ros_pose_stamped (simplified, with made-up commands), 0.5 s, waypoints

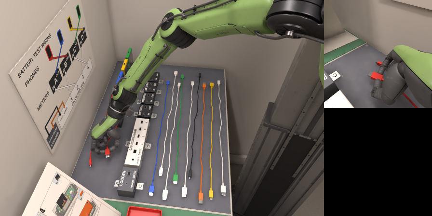R 204 -596 29, 31 31 -90, 66 -75 -3, 4, tips 18 33 106, 18 60 107, 6 45 62, -10 43 55. Base. Camera 609 -203 824, -63 -28 -73, -41 91 0
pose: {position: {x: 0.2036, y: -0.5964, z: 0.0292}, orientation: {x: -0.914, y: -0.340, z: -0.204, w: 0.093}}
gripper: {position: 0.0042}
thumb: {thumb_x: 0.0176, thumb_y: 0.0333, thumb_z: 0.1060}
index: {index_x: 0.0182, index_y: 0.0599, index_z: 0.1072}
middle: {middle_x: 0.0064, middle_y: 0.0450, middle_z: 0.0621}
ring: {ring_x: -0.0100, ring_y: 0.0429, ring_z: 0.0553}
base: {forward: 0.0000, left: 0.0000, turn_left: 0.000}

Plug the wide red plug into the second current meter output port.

pose: {position: {x: 0.2127, y: -0.6004, z: 0.0491}, orientation: {x: -0.885, y: -0.402, z: -0.217, w: 0.088}}
gripper: {position: 0.0000}
thumb: {thumb_x: 0.0184, thumb_y: 0.0406, thumb_z: 0.1021}
index: {index_x: 0.0194, index_y: 0.0529, index_z: 0.1035}
middle: {middle_x: 0.0064, middle_y: 0.0443, middle_z: 0.0627}
ring: {ring_x: -0.0099, ring_y: 0.0420, ring_z: 0.0559}
base: {forward: 0.0001, left: 0.0000, turn_left: 0.000}
